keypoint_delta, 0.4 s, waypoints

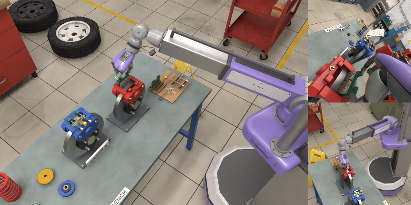R -146 912 851, -15 98 14, -61 2 -79, 33, tips 16 10 115, 15 83 113, 7 32 70, -8 29 64, -17 31 57. Base. Camera 1214, 0 79 61, 100 0 0

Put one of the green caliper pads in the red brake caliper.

R501510501489501487507499509t501512499i501489499m500500500r500500499l501500502 B500500500
